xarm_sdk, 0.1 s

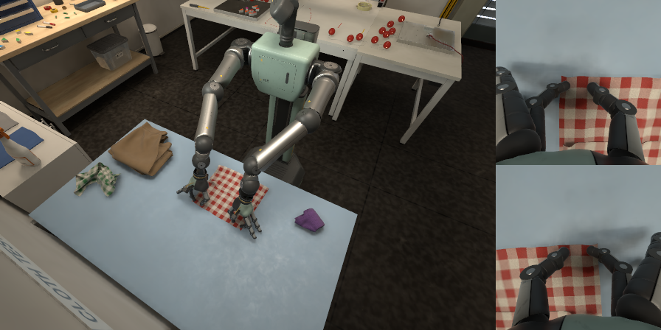R 788 -76 818, 37 1 -93, -3 -100 -2, 27, tips 0 -23 145, 23 103 129, 0 21 146, -23 103 129. L 790 149 818, 36 -6 -93, -8 -100 3, 26, tips 0 23 145, 23 -100 131, 0 -21 146, -23 -101 131. Base. Camera 1146 393 1824, -53 -29 -80, -48 87 0
right.set_servo_cartesian([787.7, -76.0, 818.3, -178.7, -21.6, -2.4])
right.set_gripper_position(179)
right.move_thumb(0.0, -23.4, 145.1)
right.move_index(23.0, 102.5, 129.1)
right.move_middle(0.0, 20.8, 146.3)
right.move_ring(-23.0, 102.7, 128.9)
left.set_servo_cartesian([790.2, 148.6, 818.1, 178.2, -21.2, -3.8])
left.set_gripper_position(175)
left.move_thumb(0.0, 23.1, 145.0)
left.move_index(23.0, -100.1, 131.5)
left.move_middle(0.0, -20.6, 146.0)
left.move_ring(-23.0, -101.0, 130.7)
base.move(0.0, 0.0, 0.0)

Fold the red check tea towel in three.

right.set_servo_cartesian([787.3, -72.3, 814.0, -178.7, -21.4, -2.4])
right.set_gripper_position(114)
right.move_thumb(0.0, -17.8, 145.1)
right.move_index(23.0, 102.4, 129.2)
right.move_middle(0.0, 16.8, 146.3)
right.move_ring(-23.0, 102.8, 128.8)
left.set_servo_cartesian([789.4, 144.5, 813.8, 178.9, -20.9, -3.5])
left.set_gripper_position(0)
left.move_thumb(0.0, 10.1, 140.0)
left.move_index(23.0, -95.1, 135.5)
left.move_middle(0.0, -1.6, 139.0)
left.move_ring(-23.0, -95.0, 135.7)
base.move(0.1, -0.1, 0.0)
